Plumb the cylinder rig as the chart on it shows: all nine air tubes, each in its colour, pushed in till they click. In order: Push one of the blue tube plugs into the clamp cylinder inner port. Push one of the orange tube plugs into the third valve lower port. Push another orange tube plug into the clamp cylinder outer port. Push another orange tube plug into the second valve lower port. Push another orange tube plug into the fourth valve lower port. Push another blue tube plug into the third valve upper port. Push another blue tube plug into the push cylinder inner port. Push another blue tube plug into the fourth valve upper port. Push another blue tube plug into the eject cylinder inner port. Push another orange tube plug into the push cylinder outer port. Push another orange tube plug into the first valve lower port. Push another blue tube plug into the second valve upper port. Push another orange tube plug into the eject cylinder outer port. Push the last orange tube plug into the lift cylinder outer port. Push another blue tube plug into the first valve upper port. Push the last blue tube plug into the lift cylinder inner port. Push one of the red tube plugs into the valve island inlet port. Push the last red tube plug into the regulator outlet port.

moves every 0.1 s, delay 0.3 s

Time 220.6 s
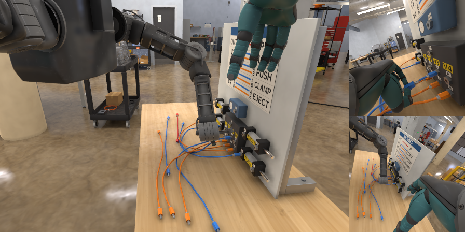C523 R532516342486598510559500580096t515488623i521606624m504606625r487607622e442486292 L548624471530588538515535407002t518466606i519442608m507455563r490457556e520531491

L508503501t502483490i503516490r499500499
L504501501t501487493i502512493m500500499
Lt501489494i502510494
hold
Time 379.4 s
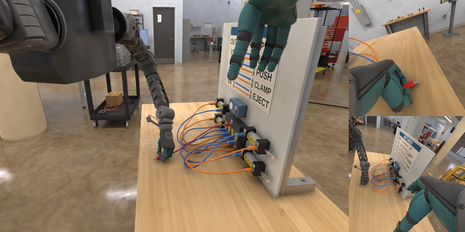C523 R532516342486598510559500580096t515488623i521606624m504606625r487607622e442486292 L484646464475596489459499591000t518464606i518442607m506457569r490459562e461543556

R500487500e500486500 L500487500e500486500
R500479500e500479500 L501479500e500479500
R500474500e500477500 L500474500m500499498r500499499e500476501
R500473500e501477501 L500473500e500475502
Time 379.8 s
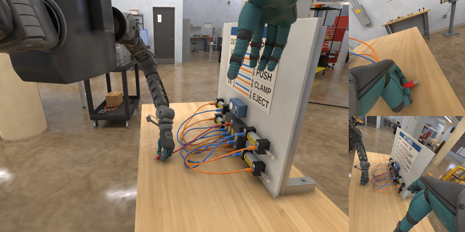C523 R531515342486598510559500580096t515488623i521606624m504606625r487607622e442486292 L484645464474596489459499591000t518464605i518442607m506457566r490459558e461542556

R500476500e501478500 L500476500e500477501
R500478500e500478500 L501478500e500478500
R500481500e500479500 L500481500e500480499
R500488500e499483499 L500488500e500485498
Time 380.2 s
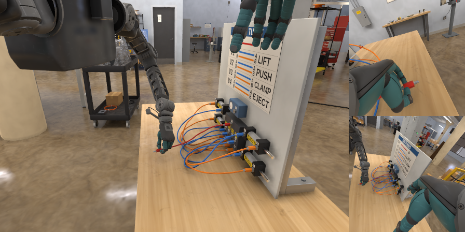C523 R531504342486598510559500580096t515488623i521606624m504606625r487607622e442476292 L484634464474596489459499591000t518464605i518442607m506456563r490458556e461532556

Le500494498
L500500500
hold
hold
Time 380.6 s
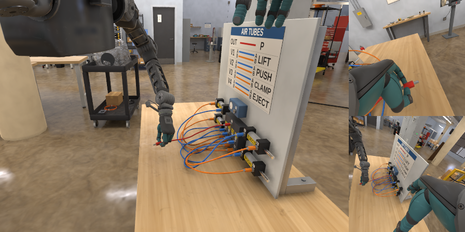C523 R532496342486598510559500580096t515488623i521606624m504606625r487607622e442467292 L484626464474596489459499591000t518464605i518442607m506456563r490457556e461524556

hold
L500495500
L500489500
L502482500501503500500e498493505
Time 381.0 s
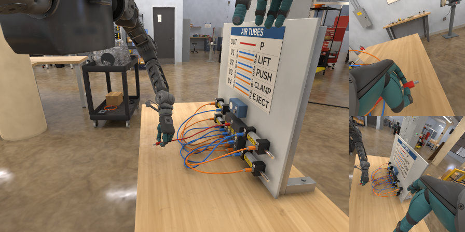C523 R531497342486598510559500580096t515488623i521606624m504606625r487607622e442467292 L484626464475596489459499591000t518464605i518442607m506456563r490457556e461524556

L505477501501508500500e504490505
L510475501501515500500
L514476502502521500500
L516476501502525500500
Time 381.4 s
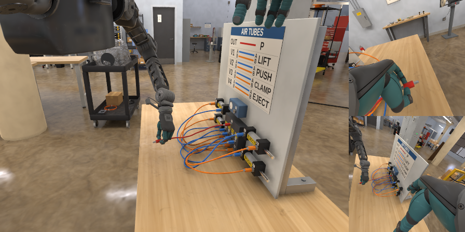C523 R531497342486598510559500580096t515488623i521606624m504606625r487607622e442467292 L485622464474596490461499592000t518464606i518442607m506456563r490457556e460522557

L516477502502527500500
L516477502503528500500
L516478502503528500500
L516478502503528499500
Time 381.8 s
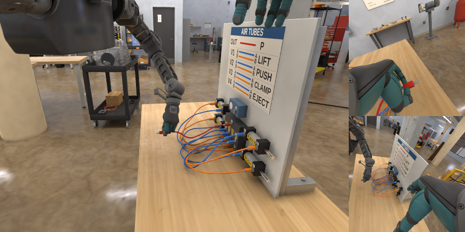C523 R531496342486598510559500580096t515488623i521606624m504606625r487607622e442467292 L490612465473596500488496599000t518464605i518442607m506456563r490457556e467519557

L516478503503528499500
L516480503503528499500
L516483502503528499500
L516487502502527498500
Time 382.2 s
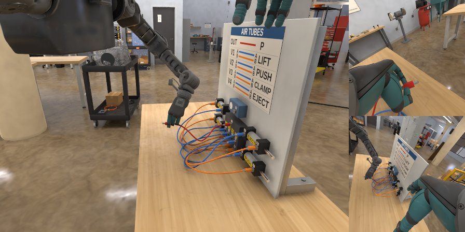C523 R532496342486598510559500580096t515488623i521606624m504606625r487607622e442467292 L497602466477596515529492595000t518464605i518442607m506456563r490457556e475521552

L516490503502527498500
L515492503502527498500e522501483
L515493503502528498500
L516493504502528497500
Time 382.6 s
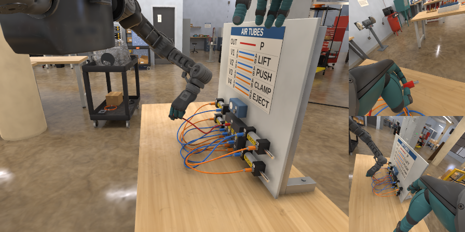C523 R532496342486599510559500580096t515488623i521606624m504606625r487607622e442467292 L504594468488596526565488575000t518464606i518442607m506456563r490457556e484524545

L515494503501527497500
L515494503501527497500
L515493504501527497500
L515493505500527497500
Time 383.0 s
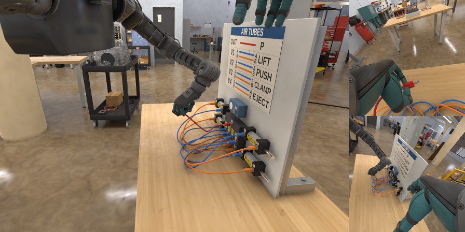C523 R532496342486598510559500580096t515488623i521606624m504606625r487607622e442467292 L512591470503595530590484542000t518464606i518442607m506456563r490457556e493525538

L515493504500528497500e512490495
L515494504500528497500e513486497
L516494504499527497500e514482499
L516497505499527498500e510484501
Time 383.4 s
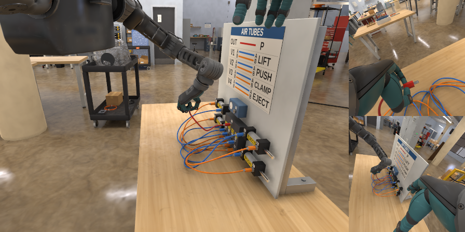C523 R532496342486598510559500580096t515488623i521606624m504606625r487607622e442467292 L519588472519595526598480502000t518464606i518442607m506456563r490457556e498523534

L516499505499527498500
L515501505498527498500
L516502505498528497500
L516502506498528497500
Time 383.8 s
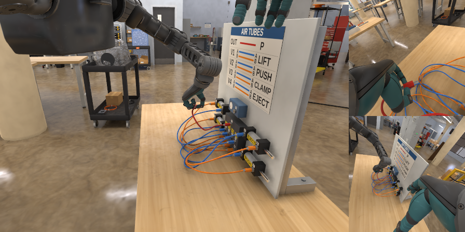C523 R532496342486598510559500580096t515488623i521606624m504606625r487607622e442467292 L526585473531594515590476463000t518464606i518442607m506456563r490457556e503517534

L516502505498527498500
L517502505498527499500
L517502504497528499500
L517502505497527499500
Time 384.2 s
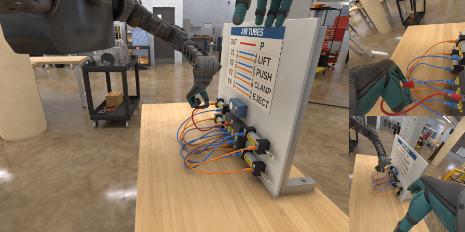C523 R531496342486598510559500580096t515488623i521606624m504606625r487607622e442467292 L533586475537593498566472430000t518464606i518442607m506456563r490457556e503513536

L518502505497525499500
L521504505498520499500
L523506505499514499500
L524508503499507500500
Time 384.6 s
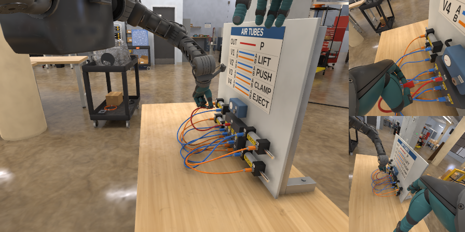C523 R531496342486598510559500580096t515488623i521606624m504606625r487607622e442467292 L541587476533592480533469411000t518464606i518442607m506456563r490457556e502509540

L523509503499502500500
L518507502
L512504502
L506502501
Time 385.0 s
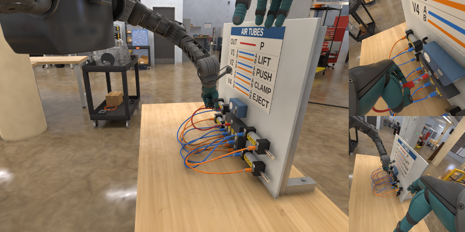C523 R531496342486598510559500580096t515488623i521606624m504606625r487607622e442467292 L550590478528592472512467406000t518464606i518442607m506456563r490457556e501507542

hold
hold
hold
hold
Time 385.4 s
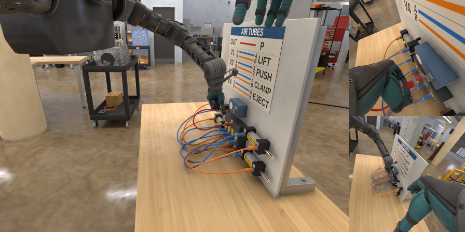C523 R532496342486598510559500580096t515488623i521606624m504606625r487607622e442467292 L556592479528592471512467406000t518464606i518442607m506456563r490457556e503508540

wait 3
L503501499500498498500
L507501499501497495500
L509502499501496494500
L510502500500496494500
L509501500500497496500
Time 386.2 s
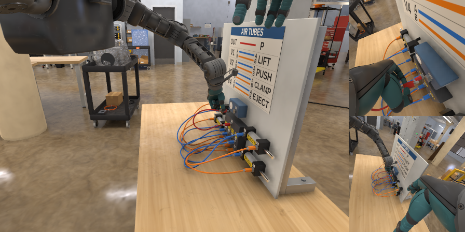C523 R531496342486598510559500580096t515488623i521606624m504606625r487607622e442467292 L556592479530591472513467407000t518464606i518442607m506456563r490457556e503508540

L507500500
L506500500
L506500501
L505499501
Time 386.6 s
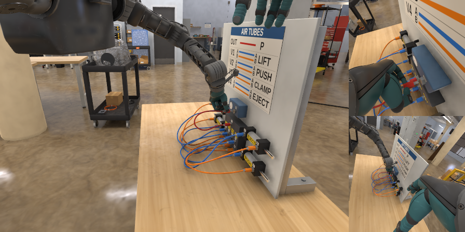C523 R531496342486598510559500580096t515488623i521606624m504606625r487607622e442467292 L561593479538589474515466407000t518464606i518442607m506456563r490457556e503509538

L504499501
L503499501
Lt504479487i505521486m500499500r500499499
hold
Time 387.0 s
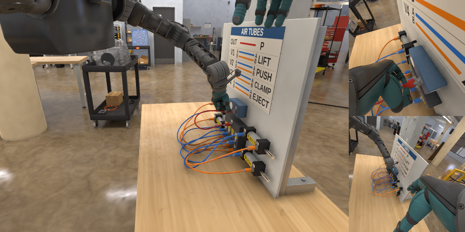C523 R531496342486598510559500580096t515488623i521606624m504606625r487607622e442467292 L563593479538589474515466407000t517464606i518442607m506456563r490457556e504509537

hold
L504498500500497498500
L506497500500495497500
L508496501
L510495502500498498500
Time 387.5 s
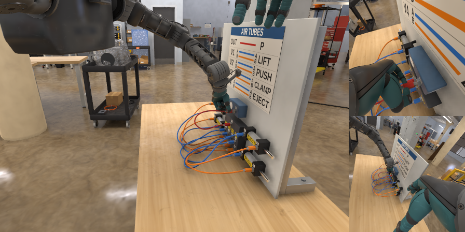C523 R531497342486598510559500580096t515488623i521606624m504606625r487607622e442467292 L563593479538589474515466407001t517464606i518442608m506455563r490456555e504509537

L511495502
L513494502501500498500
L515494502501500497500
L517494502
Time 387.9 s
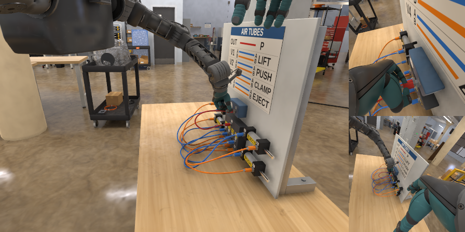C523 R531497342486598510559500580096t515488623i521606624m504606625r487607622e442467292 L564592479541588476519466408001t516464606i518441608m506455563r490456555e504510536

L517493503
L517493504
L517494504
L515494503
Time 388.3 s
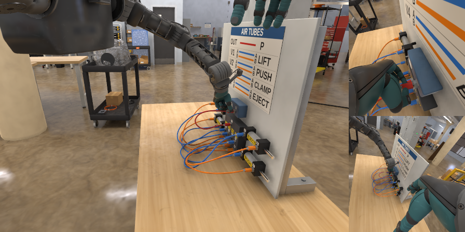C523 R531497342486598510559500580096t515488623i521606624m504606625r487607622e442467292 L566592479542588477518467408000t514463605i518441608m506455563r490456555e505510536

L510496502500500499500
L505498501500500500500
L501500500500501501500
L498501499500501502500
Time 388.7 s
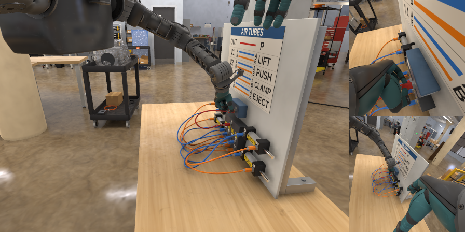C523 R531497342486598510559500580096t515488623i521606624m504606625r487607622e442467292 L567592479542588477518467408000t513463605i518441608m506455563r490456555e505510535

hold
L499501499
hold
hold
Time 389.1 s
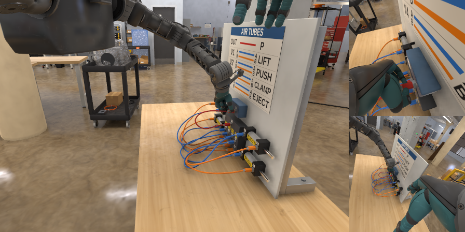C523 R532496342486598510559500580096t515488623i521606624m504606625r487607622e442467292 L566593479541588477518467407000t515464605i518441608m506455563r490456555e505510536

hold
Lt505480487
Lt503488495i503513493m500501502r500501503
Lt501507505i499493503m500500506r500501505
Lt499522508i496478506m500502508r500503508
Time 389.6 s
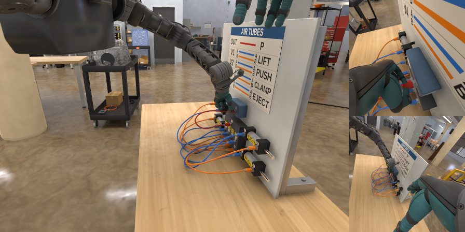C523 R532496342486598510559500580096t515488623i521606624m504606625r487607622e442467292 L566593479541588477518467407001t516464605i518441608m506455563r490456555e505510535

L502500500t498523507i493474505m500501508r500501506
Lt497518503i495482503r500501505
Li498494500m500500503
Lt499503500i499500500r500501502
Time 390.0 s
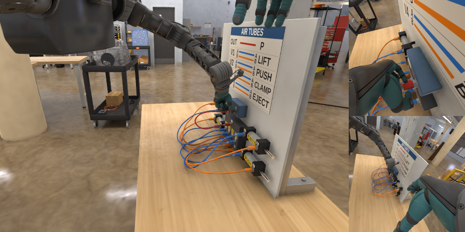C523 R532496342486598510559500580096t515488623i521606624m504606625r487607622e442467292 L566593479541588476518467407020t516477612i518427613m506456570r490459562e505510535

Li500501500
Lt501500500
Lt501500500
hold
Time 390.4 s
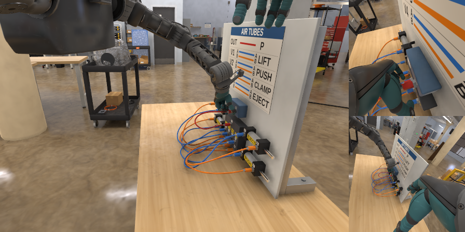C523 R532496342486598510559500580096t515488623i521606624m504606625r487607622e442467292 L566593479540588476518467407037t514489614i515416614m506457574r490460566e505510535

L499500500r500500501
L497499499
L495497499
L491493499
L487488498
L481484498r500500499
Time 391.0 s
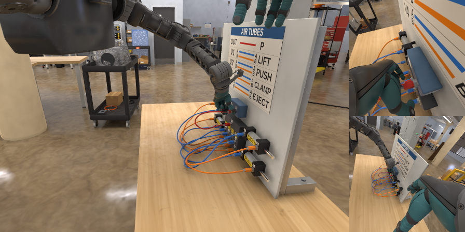C523 R532496342486598510559500580096t515488623i521606624m504606625r487607622e442467292 L565593479541588477518467407037t515489614i515417614m506457574r490460567e505510536

L475483497501500500500
L466488496503500501500e497495507
L458495494504500501500e498498504
L453499493505500501500
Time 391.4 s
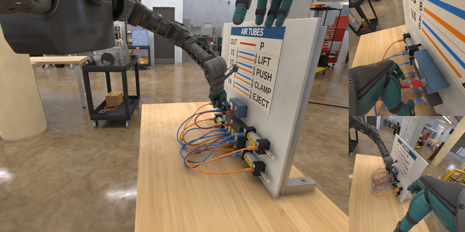C523 R532496342486598510559500580096t515488623i521606624m504606625r487607622e442467292 L558587478541588477518467407037t515489614i515417614m506457574r490460566e503508538

L451501494505500501500
L450501494505500501500
L450501494505500502500
L453501493505500502500e503510490
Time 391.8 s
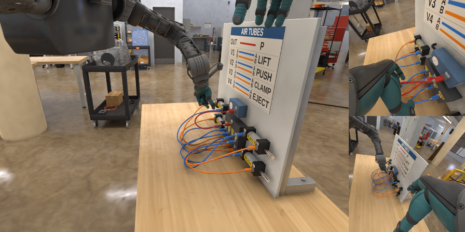C523 R531496342486598510559500580096t515488623i521606624m504606625r487607622e442467292 L540585476540590482518473406037t515489614i515417614m506457574r490460566e502508540

L458501494505500501500e510503486
L468501496e513496486
L479501497502500501500e511496489
L490500499e505499493
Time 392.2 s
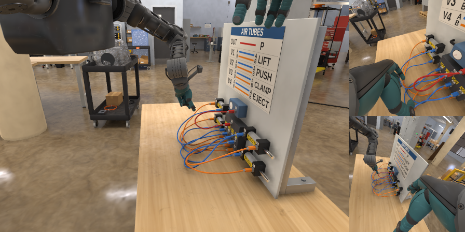C523 R531496342486598510559500580096t515488623i521606624m504606625r487607622e442467292 L519585473538592488519480404037t515489614i515417614m506457574r490460566e502512538

Le502499497
hold
hold
hold
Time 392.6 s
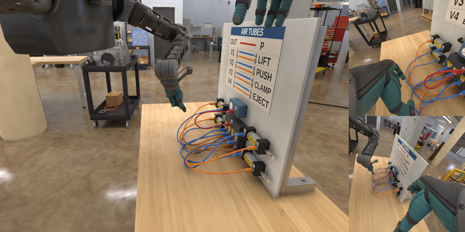C523 R531496342486598510559500580096t515488623i521606624m504606625r487607622e442467292 L511585472538592491519483403037t515489614i515417614m506457574r490460566e506511534

hold
hold
hold
hold
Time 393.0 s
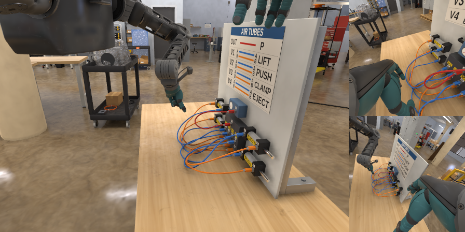C523 R532496342486598510559500580096t515488623i521606624m504606625r487607622e442467292 L511586472538592491519483403037t515489614i515417614m506457574r490460566e506511534

hold
hold
hold
hold
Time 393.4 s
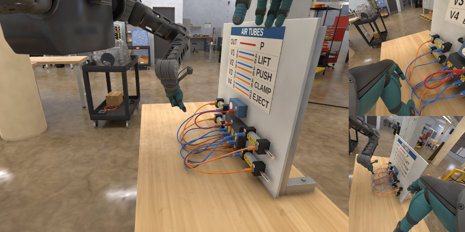C523 R532496342486598510559500580096t515488623i521606624m504606625r487607622e442467292 L511586472538592491519483403037t515489614i515417614m506457574r490460566e506511534

done
